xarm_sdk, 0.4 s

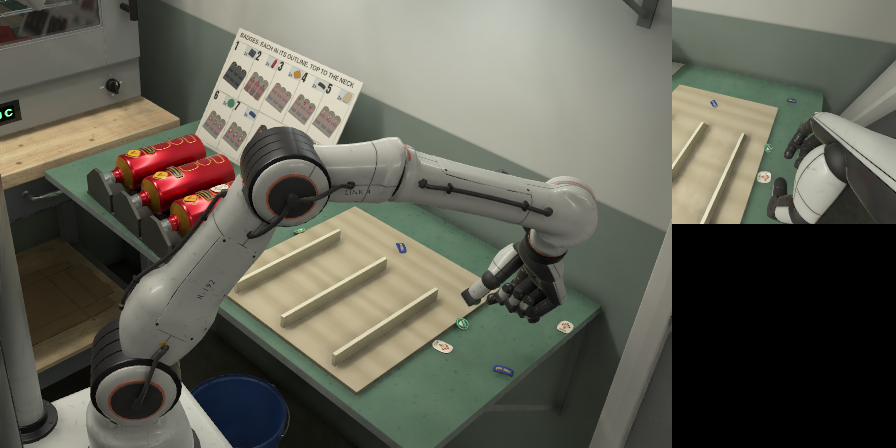R 631 -117 113, -41 37 -83, 91 6 -42, 21, tips 24 36 155, 24 96 157, 9 62 106, -14 57 94, -31 55 85. Base. Camera -243 -779 949, 53 65 -55, 80 -60 7
arm.set_servo_cartesian([631.4, -117.3, 113.4, -153.2, -21.3, 83.4])
arm.set_gripper_position(133)
arm.move_thumb(24.1, 36.5, 154.8)
arm.move_index(24.4, 96.3, 156.8)
arm.move_middle(8.7, 61.9, 105.5)
arm.move_ring(-14.0, 57.0, 94.0)
arm.move_little(-30.6, 55.4, 84.6)
base.move(0.0, 0.0, 0.0)

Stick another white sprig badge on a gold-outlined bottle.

arm.set_servo_cartesian([620.0, -101.0, 112.0, -130.4, -13.7, 49.5])
arm.set_gripper_position(136)
arm.move_thumb(24.1, 35.8, 155.6)
arm.move_index(24.4, 96.4, 156.7)
arm.move_middle(8.9, 61.5, 105.3)
arm.move_ring(-14.0, 57.1, 94.1)
arm.move_little(-30.2, 55.9, 84.3)
base.move(-0.2, 0.1, 0.0)
